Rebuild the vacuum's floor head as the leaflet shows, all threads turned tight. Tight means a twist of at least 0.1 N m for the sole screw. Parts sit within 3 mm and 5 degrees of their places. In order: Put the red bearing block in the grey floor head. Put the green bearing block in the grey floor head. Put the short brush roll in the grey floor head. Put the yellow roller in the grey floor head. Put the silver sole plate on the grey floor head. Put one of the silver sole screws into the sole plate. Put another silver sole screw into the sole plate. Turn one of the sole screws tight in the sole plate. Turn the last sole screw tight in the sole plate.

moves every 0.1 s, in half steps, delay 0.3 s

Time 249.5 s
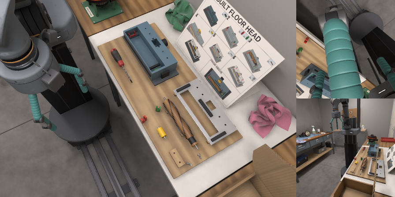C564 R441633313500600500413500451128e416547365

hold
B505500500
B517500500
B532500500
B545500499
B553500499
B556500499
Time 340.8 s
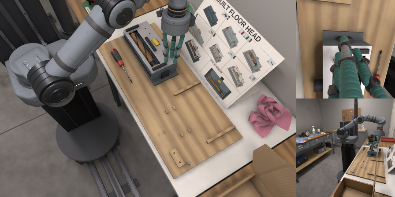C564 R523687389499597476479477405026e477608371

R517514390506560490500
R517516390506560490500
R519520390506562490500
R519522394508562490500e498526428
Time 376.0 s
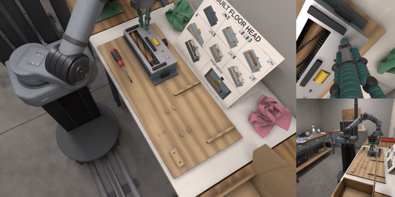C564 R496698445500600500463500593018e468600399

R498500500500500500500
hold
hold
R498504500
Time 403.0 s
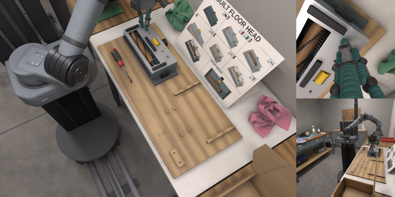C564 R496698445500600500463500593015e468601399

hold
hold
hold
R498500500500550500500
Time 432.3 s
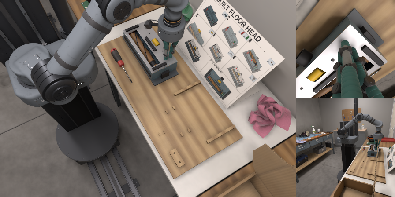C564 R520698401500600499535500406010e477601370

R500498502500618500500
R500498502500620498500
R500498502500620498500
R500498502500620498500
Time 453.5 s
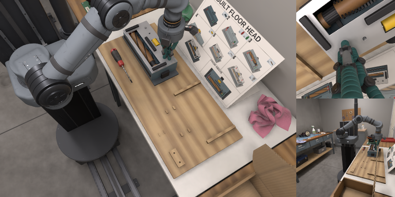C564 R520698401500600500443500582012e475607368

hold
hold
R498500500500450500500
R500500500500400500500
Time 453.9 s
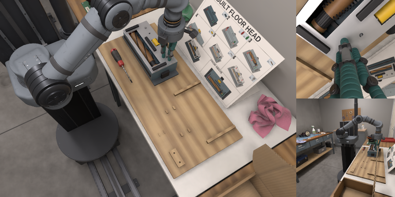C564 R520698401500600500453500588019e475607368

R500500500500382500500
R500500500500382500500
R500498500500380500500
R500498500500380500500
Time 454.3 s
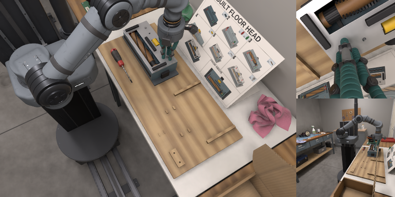C564 R520698401500600500425500566019e475606368

R500500502500380500500
R500502500500380502500
R500500500500380502500
R500500500500380500500
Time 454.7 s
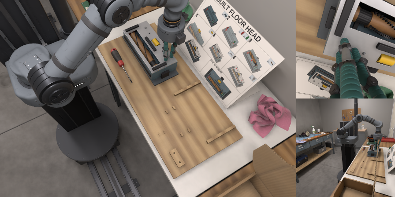C564 R520698401500600500402500483019e476603369

R500500500502380500500
R500500500500380500500
R500500500500380500500
R500500500500380500500
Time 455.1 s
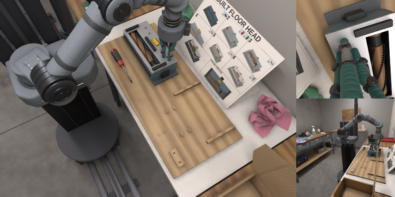C564 R520698401500600500453500412019e476602370

R500498500500380500500e502504500
R500500500500380502500
R500500500500380500500
R500502500500382500500
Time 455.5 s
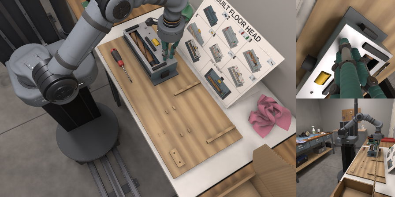C564 R520698401501600500540500408019e476600370

R500500500500380500500
R500498500500380500500
R500500500500380500500
R500502500500380500500
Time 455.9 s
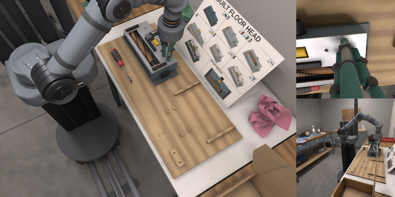C564 R520698401500600500597500474019e477600370

R500502500500380500500
R500502500500380500500
R500502500500380500500
R502504500500388500481
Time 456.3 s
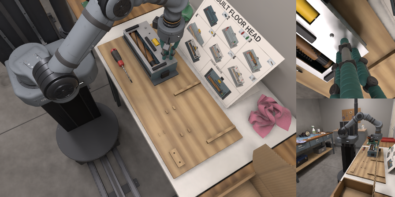C564 R520698401500600500580500559019e477599370

R502504500500430500500
R500504502500474500500
R498502502
hold
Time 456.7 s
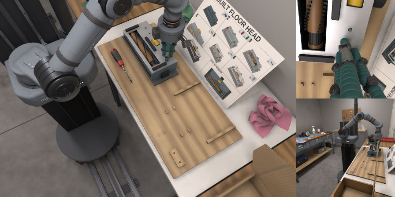C564 R520699401500600500506500600019e478598371

hold
hold
hold
R500502502500550500500
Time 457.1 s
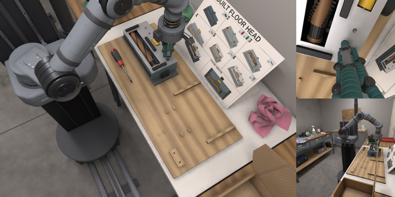C564 R520699401500600500494500600010e478598371

R500502502500600500500e498508498
R500502502500620500500
R500502502500622500500
R500502502500620500500
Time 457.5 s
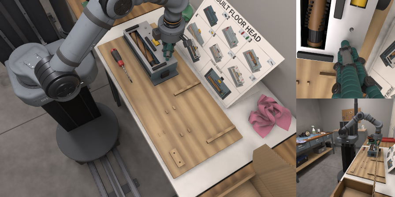C564 R520699401500600500519500598010e478598371

R500502502500620500500
R500502502500620500500
R500502502500622500500e496508496
R500502502500620500500
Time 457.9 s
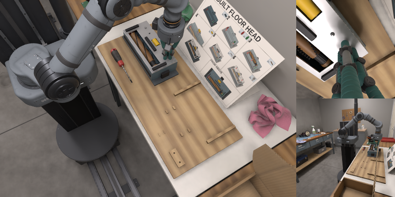C564 R520699401500600500583500556010e477599371

R500502502500620500500
R500502502500620500500
R500502502500620500500
R500502502500620500500
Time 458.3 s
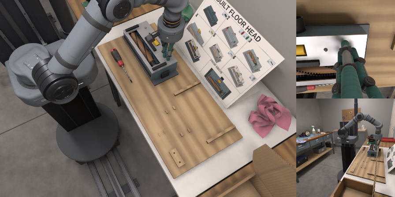C564 R520699401500600499591499459010e477600370

R500502502500620500500
R500502502500620498500e492508494
R500502502500620498500
R500502502502620500500
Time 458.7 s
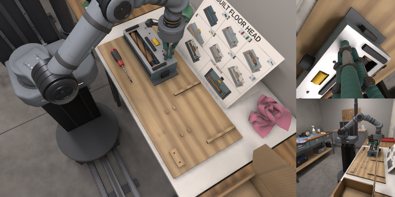C564 R520699401500600499535499406010e477601370

R500502502502622500500
R500502502500622500500
R500502502500620500500
R500502502500620500500e496512496
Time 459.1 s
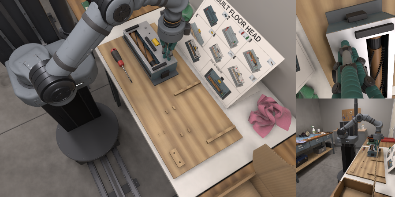C564 R520699401500600500440500420010e476602370

R500502502500620500500
R500502502500620500500
R500502502500622500500
R500502502500622500500
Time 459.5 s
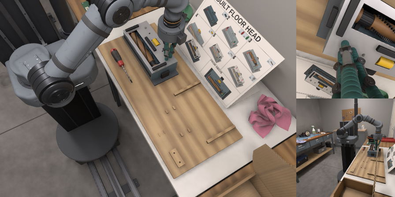C564 R520699401500600500400500498010e476604369

R500502502500612500500
R500502502500570500500
R500502502500526500500
hold
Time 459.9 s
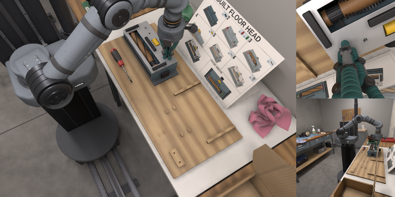C564 R520699401500600500436500577010e475605368

hold
R500502502500498502510
hold
hold
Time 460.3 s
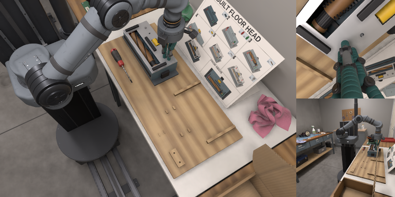C564 R520699401500600500454500589010e475606368

hold
hold
hold
R502498498
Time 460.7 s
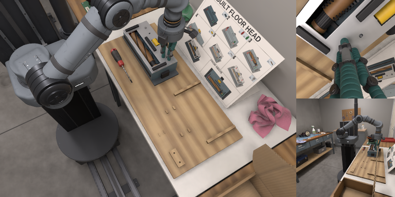C564 R520699402499600500453500588019e476606369

R502494498500494500490
R500492500500462500480
R500494500500426500500
R500496500500406500500
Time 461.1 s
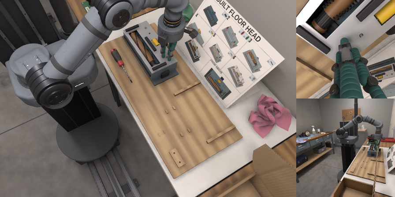C564 R520698401499600500453500588020e476606368

R502498498500400500500
R500500500500398500500
R500504500500404500500
R500506500502440500500
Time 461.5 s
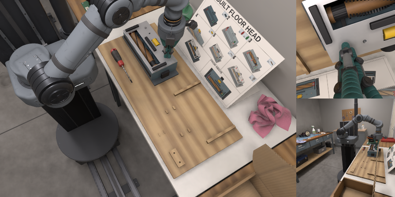C564 R520697401499600500413500550002e476604369

R500510500500478500500
R498514498e498516498
R496520500e498514500
R496530498e498514498
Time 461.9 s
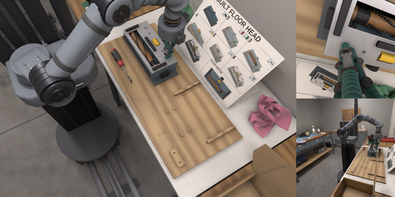C564 R520698401500600500400500498002e476603369

R494538498500508502500e500514500
R494538498500536504500e506522502
R494540498498568506500
R494540498498588506500
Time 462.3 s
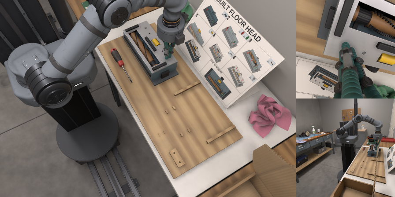C564 R520698401502600500400502496002e475604369

R494540498498594504500
R494540500500594504500
R496540500498588504500
R496540500498558504500
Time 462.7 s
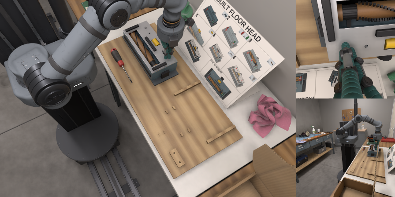C564 R520698401501600500411501545002e475605368

hold
hold
hold
R498528502
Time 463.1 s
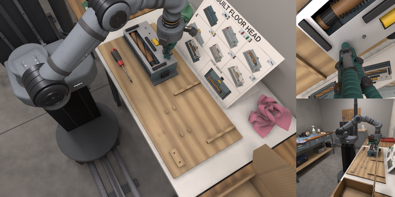C564 R520698401502600501442500582002e475606368

R500516504
R500504504
R500492504500502502516
R500484504
R500482500
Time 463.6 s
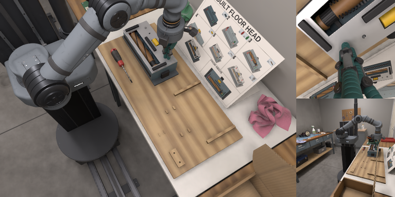C564 R520698401501600500443500583002e475606368

R500490498
R502496500
hold
hold
